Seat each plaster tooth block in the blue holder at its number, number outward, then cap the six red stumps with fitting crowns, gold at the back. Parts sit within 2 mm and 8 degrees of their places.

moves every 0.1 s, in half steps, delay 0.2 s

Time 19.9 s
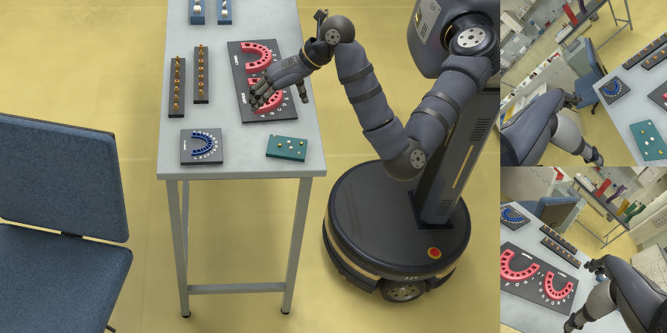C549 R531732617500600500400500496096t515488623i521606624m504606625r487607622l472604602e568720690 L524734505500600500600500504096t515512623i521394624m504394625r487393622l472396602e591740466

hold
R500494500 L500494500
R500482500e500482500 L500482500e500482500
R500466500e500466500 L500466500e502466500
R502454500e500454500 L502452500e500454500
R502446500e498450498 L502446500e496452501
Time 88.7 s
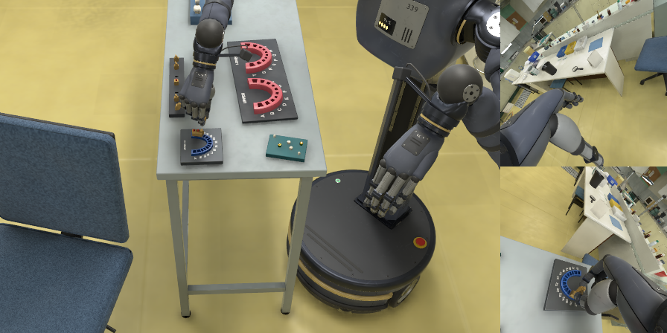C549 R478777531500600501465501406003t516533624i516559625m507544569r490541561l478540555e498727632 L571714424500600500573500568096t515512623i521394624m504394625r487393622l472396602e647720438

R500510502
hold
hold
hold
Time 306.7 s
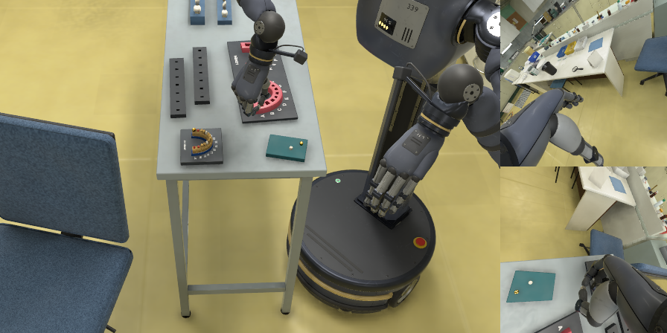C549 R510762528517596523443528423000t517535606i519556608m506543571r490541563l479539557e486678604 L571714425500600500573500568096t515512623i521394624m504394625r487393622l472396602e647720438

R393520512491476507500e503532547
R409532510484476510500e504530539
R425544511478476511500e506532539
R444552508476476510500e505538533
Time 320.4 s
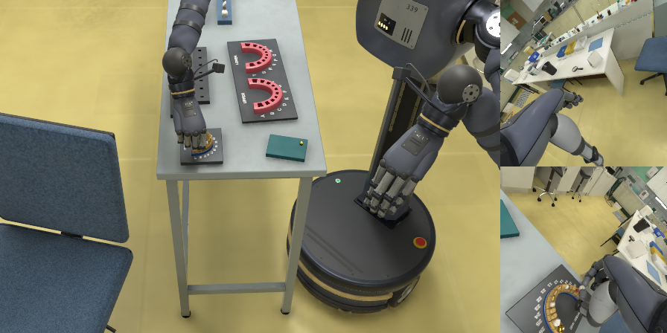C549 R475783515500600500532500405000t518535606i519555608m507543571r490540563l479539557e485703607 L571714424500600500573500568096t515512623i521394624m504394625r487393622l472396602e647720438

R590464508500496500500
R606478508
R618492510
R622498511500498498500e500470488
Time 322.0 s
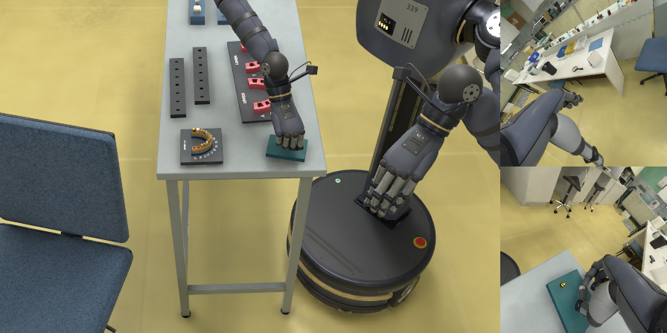C549 R536791521500600500538500408000t518535606i519555608m507543571r490540563l479539557e485708601 L571714424500600500573500568096t515512623i521394624m504394625r487393622l472396602e647720438

R500508500
R500502500
hold
hold
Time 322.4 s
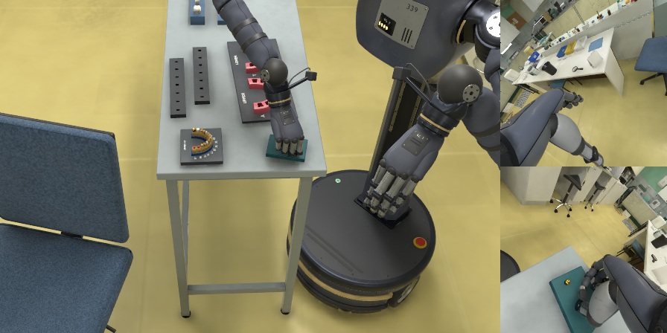C549 R536795521500600500538500408000t518535606i519555608m507543571r490540563l479539557e485710601 L571714424500600500573500568096t515512623i521394624m504394625r487393622l472396602e647720438

hold
Rt500499500i500499500
Rt500498500i500502500
Rt500497501i500503500
Rt500496500i499504500
Rt500498500i499504500
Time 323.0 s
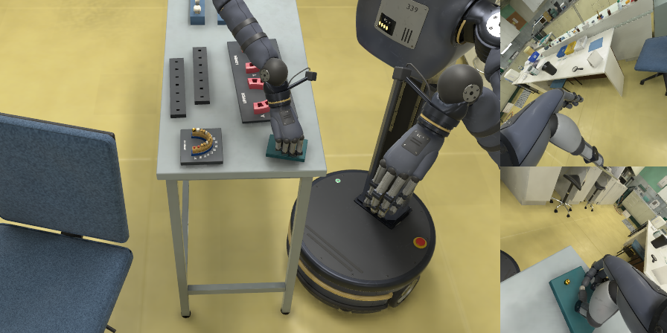C549 R536795521500600500538500408001t518533606i519556608m507543571r490540563l479539557e485710601 L571714424500600500573500568096t515512623i521394624m504394625r487393622l472396602e647720438

Rt500500499
Rt500501500
hold
hold
R500490500t500498500i500503500m500500501r500500501l500500501
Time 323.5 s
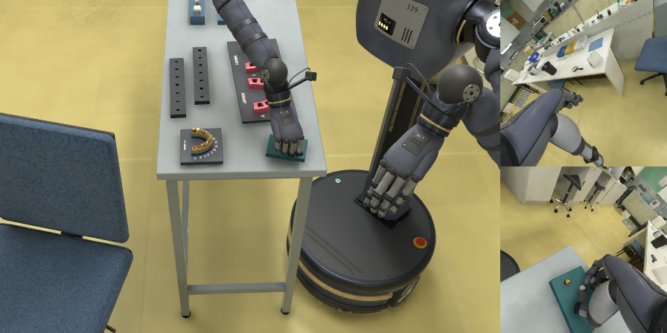C549 R536795521500600500538500408005t518532606i518561608m507543571r490540563l479539557e485710601 L571714424500600500573500568096t515512623i521394624m504394625r487393622l472396602e647720438

R500478500m500500502r500500502l500500502
R500472500500502500500
R502470500500504500500m500500502r500500502
R500478500500504500500
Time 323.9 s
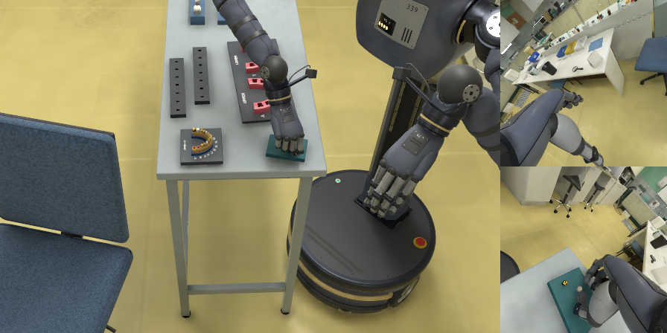C549 R536792521500600500538500408008t518530606i518563608m507543573r490540564l479539559e485708601 L571714424500600500573500568096t515512623i521394624m504394625r487393622l472396602e647720438

R500490500500504500500
hold
hold
hold
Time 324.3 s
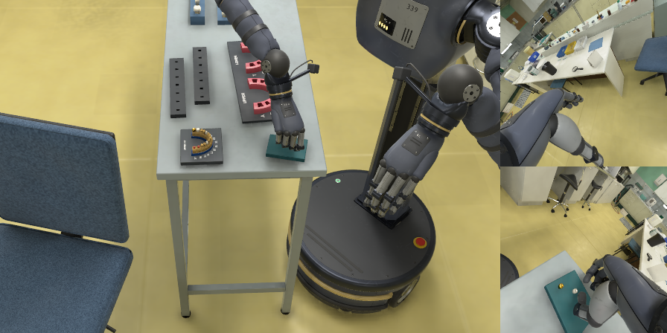C549 R536788521500600500535500406009t518530606i518564608m507543574r490540566l479539559e485707603 L571714424500600500573500568096t515512623i521394624m504394625r487393622l472396602e647720438

R500510502500496500500e499494492
R502520502500494500500
R502522500500496500500
R502520500500498500500
R500518500
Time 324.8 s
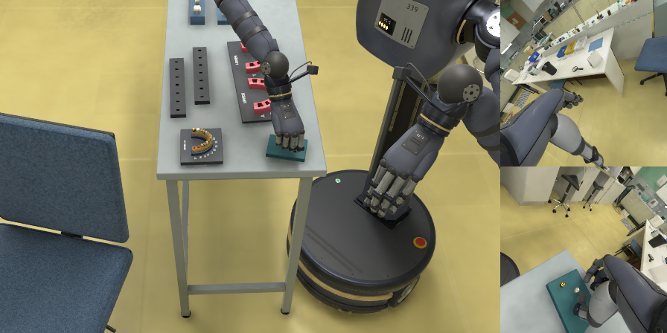C549 R536790521500600500537500407009t518530606i518564608m507543574r490540566l479539559e485706602 L571714424500600500573500568096t515512623i521394624m504394625r487393622l472396602e647720438

R500514500
R502512500
R502508500
R500504500
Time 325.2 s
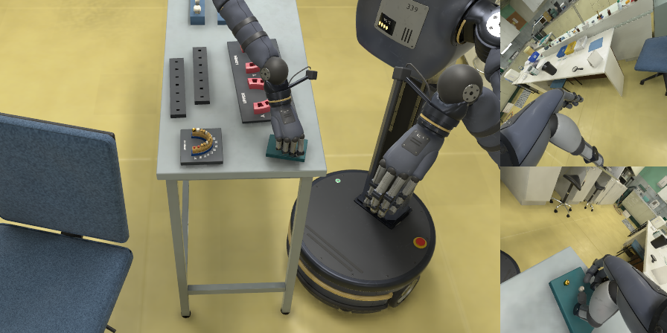C549 R536794521500600500538500408009t518530606i518564608m507543574r490540566l479539559e485710601 L571714424500600500573500568096t515512623i521394624m504394625r487393622l472396602e647720438

hold
Ri499501501
hold
Rt500504500i500497501
Rt500505500i500496501
R498502502i500496501
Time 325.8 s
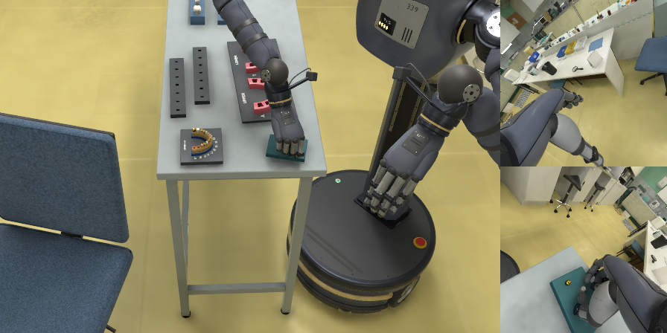C549 R536795521500600500538500408008t517530606i518563607m507543574r490540566l479539559e485710601 L571714424500600500573500568096t515512623i521394624m504394625r487393622l472396602e647720438

Rt500503500i501495500
Ri501495500
Rt500502500i501495500
Rt500502500i500495500
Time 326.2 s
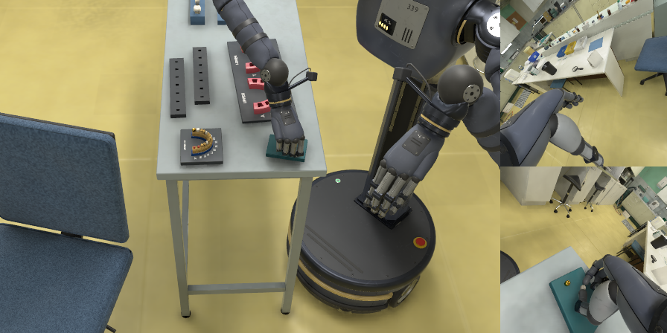C549 R536795521500600500538500408001t517535606i518559608m507543574r490540566l479539559e485710601 L571714424500600500573500568096t515512623i521394624m504394625r487393622l472396602e648720438

Rt500498499i500499499
Rt500500498i500498498m500501498r500500498l500500499
Rm500500497r500500497l500500498
Rt500502499m500500497l501500497
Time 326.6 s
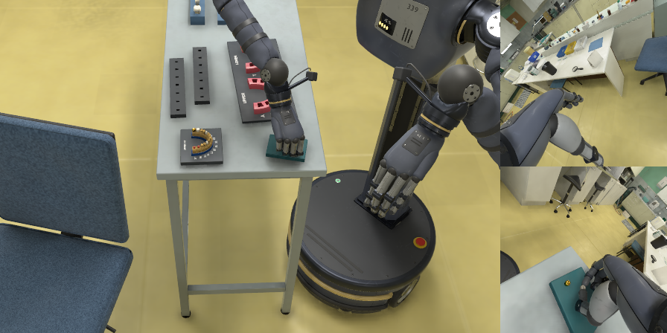C549 R536795521500600500538500408000t517535606i519557608m507543574r490540566l479539559e485710601 L571714424500600500573500568096t515512623i521394624m504394625r487393622l472396602e648720438

Ri500498500m500500497r500500497
Rm500500497l500501498
Rr499501498
Rm500500498l500501499
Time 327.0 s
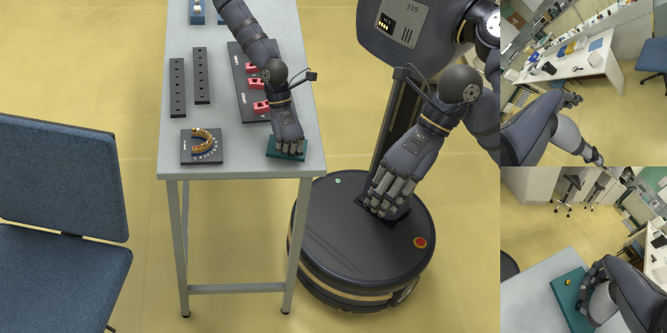C549 R536795521500600500538500408000t517535605i519556607m507544570r491540562l479539556e485710601 L571714424500600500573500568096t515512623i521394624m504394625r487393622l472396602e647720438

hold
Rr500501499
hold
R500500502
Rt500501500m500500501r500500501
R500496500l500499501
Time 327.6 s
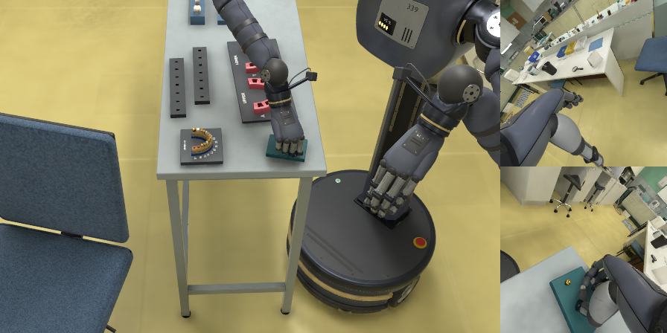C549 R536795521500600500538500408000t517535605i519556607m507544568r490542560l479541555e485710601 L571714424500600500573500568096t515512623i521394624m504394625r487393622l472396602e647720438

R500492500i500499500m499500502
R500482500
R500474500r500499501
R498460500m500500501l501500501
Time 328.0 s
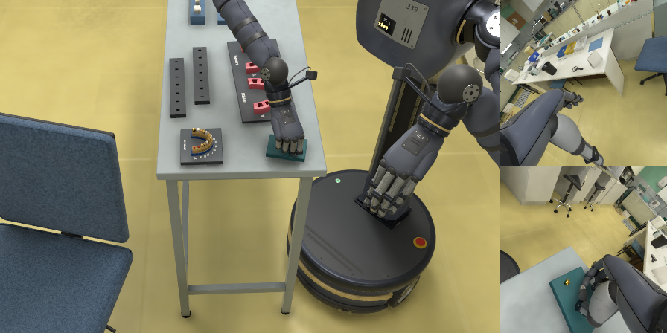C549 R536794521500600500538500408000t517535606i519556608m506543569r490541561l478540556e485709601 L571714424500600500573500568096t515512623i521394624m504394625r487393622l472396602e647720438

R490448498500502500500
R474438498m500500501r500500501
R454436497500502500500
R428444495500502500500
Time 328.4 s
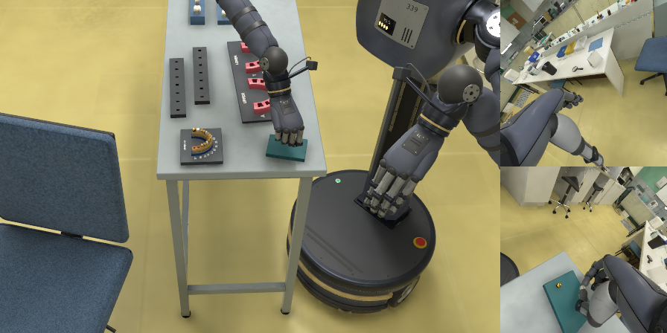C549 R534784521500600500537500407000t517535606i519556608m506543570r490540562l479540557e484703603 L571714424500600500573500568096t515512623i521394624m504394625r487393622l472396602e647720438

R404454491e505454531
R386470489500504500500
R380484490
R382492490
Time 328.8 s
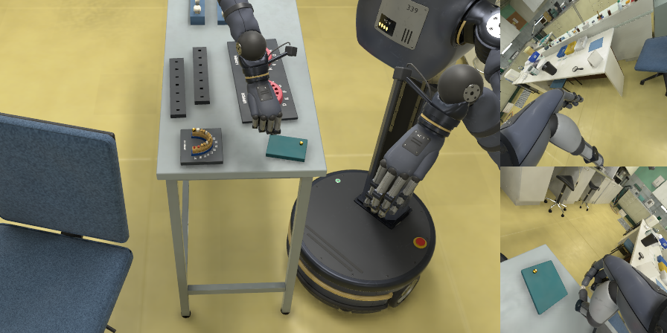C549 R517773519499600500536500407000t517535606i519556608m506543570r490541563l479540557e485691609 L571714424500600500573500568096t515512623i521394624m504394625r487393622l472396602e647720438

R390500491500502498500
R398506492
R408510492500502500500e496518485
R424518492502502502500
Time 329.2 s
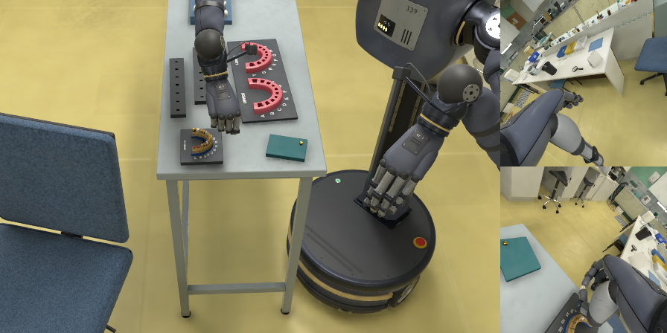C549 R492772517501600500534500406000t517535606i519556608m506543570r490541563l479540557e485693612 L571714424500600500573500568096t515512623i521394624m504394625r487393622l472396602e647721438

R438528495
R456538497500502502500
R472542500
R488540500500502500500
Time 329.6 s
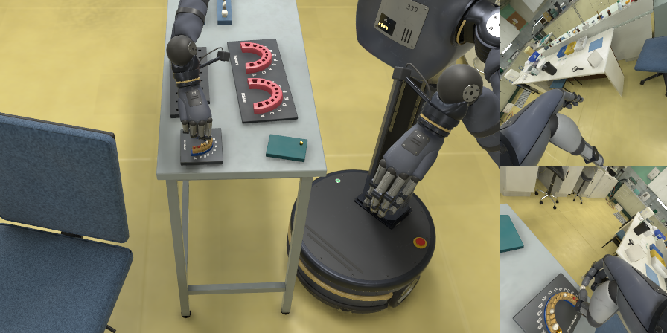C549 R477776516500600501533501406000t517535606i519556608m506543570r490541563l479540557e484698609 L571714424500600500573500568096t515512623i521394624m504394625r487393622l472396602e647720438

R498532500500502500500
R500516500
R500504500
hold
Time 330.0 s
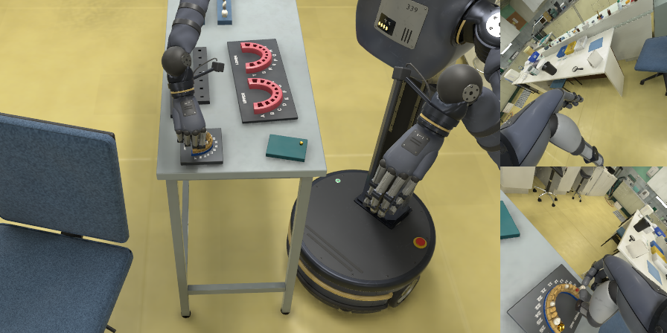C549 R474784516500600501531500405000t517535606i519556608m506543570r490541563l479540557e485703606 L571714424500600500573500568096t515512623i521394624m504394625r487393622l472396602e647720438

R500500500
hold
R500506500
R500510498
R502512498
R502510500
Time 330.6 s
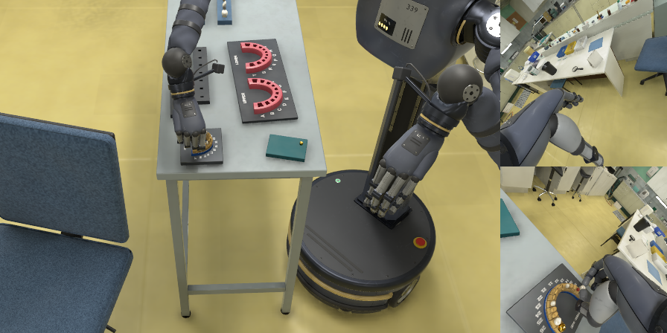C549 R474785516500600500531500405000t517535606i519556608m506543570r490541563l479540557e485704606 L571714424500600500573500568096t515512623i521394624m504394625r487393622l472396602e647720438

hold
hold
R500500500
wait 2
R500502500
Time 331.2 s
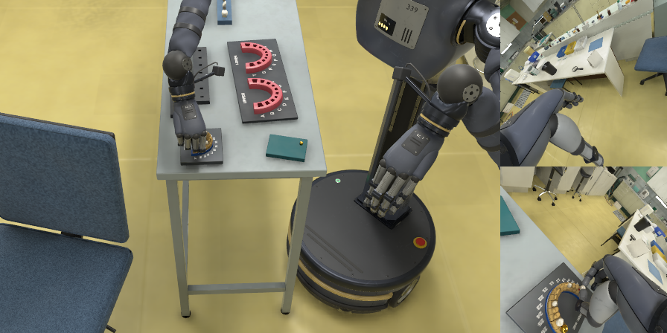C549 R474787515500600500531500405000t517535606i519556608m506543570r490541563l479540557e485705606 L571714424500600500573500568096t515512623i521394624m504394625r487393622l472396602e647720438

R500506500
R500508500
R500506500
R500504500
hold
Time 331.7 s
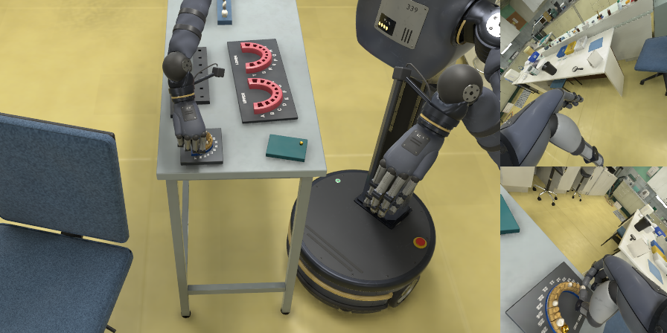C549 R474788515500600500531500405000t517535606i519556608m506543570r490541563l479540557e485706605 L571714424500600500573500568096t515512623i521394624m504394625r487393622l472396602e647720438

hold
hold
Rt500501500
Rt501500500i500499500
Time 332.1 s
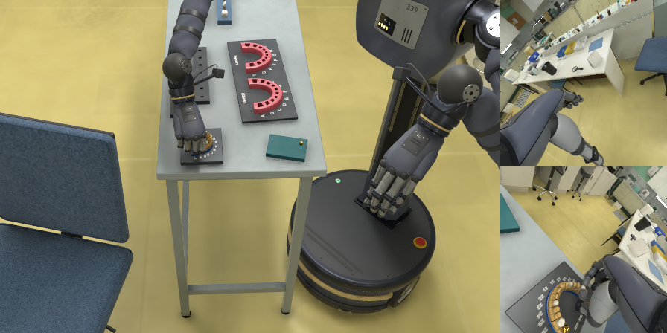C549 R474788515500600500531500405000t517535606i519556608m506543570r490541563l479540557e485706605 L571714424500600500573500568096t515512623i521394624m504394625r487393622l472396602e647720438

Rt500498500i500502500
Rt500496501i500503500
Rt500496500i500504500
Rt500499500i499504500m500500501r500500501l500500501
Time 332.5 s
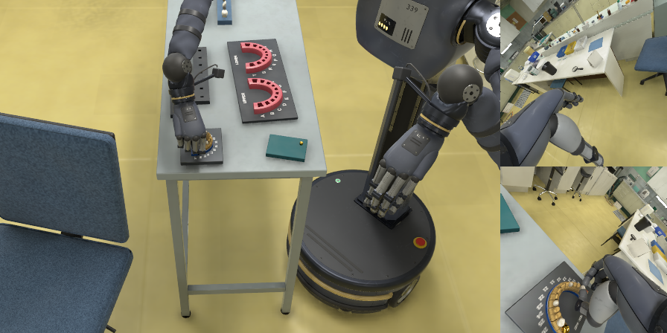C549 R474788515500600500531500405000t518534606i519557608m506543570r490541563l479540557e485706605 L571714424500600500573500568096t515512623i521394624m504394625r487393622l472396602e647720438

Rm500500502r500500502l500500502
Rm500500502
Rm500500502r500500502
Rm500500502l500500501
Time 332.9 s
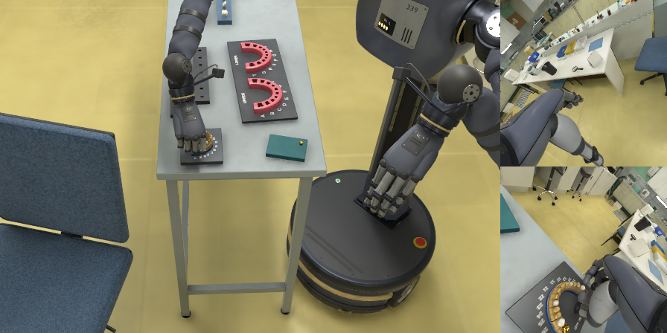C549 R474788515500600500531500405005t517532606i518562608m506543573r490541565l479540559e485706605 L571714424500600500573500568096t515512623i521394624m504394625r487393622l472396602e647720438

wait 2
R500486500t500498501i500502500e499486504
R502472500e499478508
R504456501500496500500t500498500e499476508
R512448502500490500500e499476508
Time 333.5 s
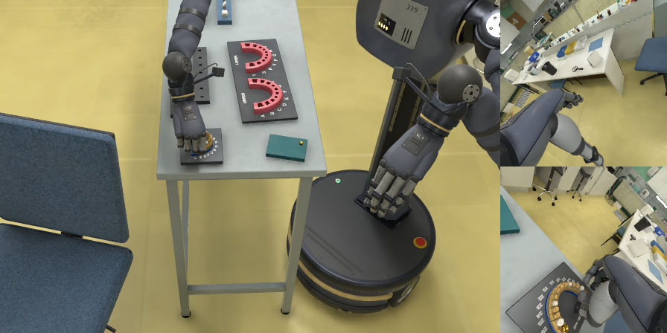C549 R474787515500600500531500405007t517531607i518563608m506543574r490541566l478539559e485705605 L571714424500600500573500568096t515512623i521394624m504394625r487393622l472396602e647720438

R530444503500486500500e500472514
R555450509500484500500e501472522
R579462512500484500500e502476525
R599478515500484500500e501482520
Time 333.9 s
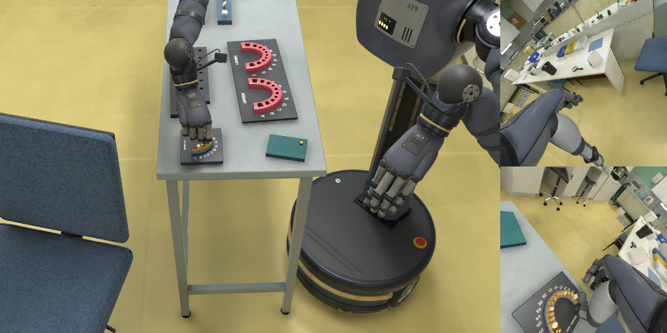C549 R479776516500600500539500408008t517530606i518564608m506543574r490541566l478539559e484700608 L571714424500600500573500568096t515512623i521394624m504394625r487393622l472396602e648720438

R611490515500484500500e502484510
R615498516500484498500e501486504
R617500516500484498500e500490498
R615500516500484498500e498488488
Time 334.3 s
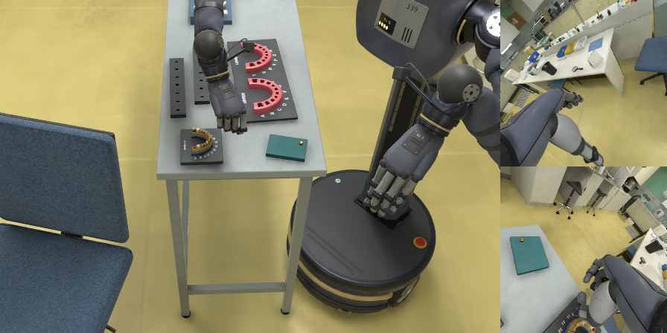C549 R500771519499600500549500413008t517530606i518564608m506543574r490541566l478539559e485695612 L571714425500600500573500568096t515512623i521394624m504394625r487393622l472396602e647720438

R607502514500484500500 Le504496501
R599508513500484500500
R589518514500484498500e497504465
R577524510500484498500e496504459
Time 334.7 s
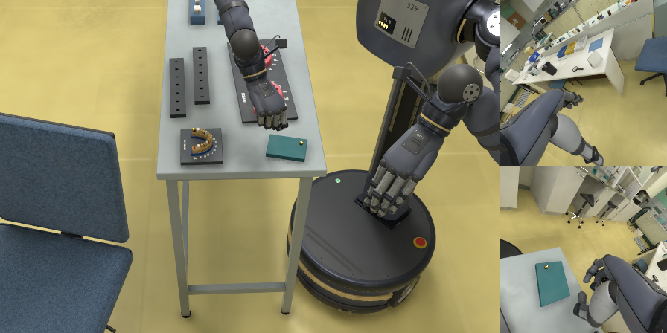C549 R527773523499600500561501421008t517530606i518564608m506543574r490541566l478539559e484693608 L571714425500600500573500568096t515512623i521394624m504394625r487393622l472396602e648720438

R562534507500484500500e496512459
R547542507500484500500
R531546507500484498500
R518542503500484500500
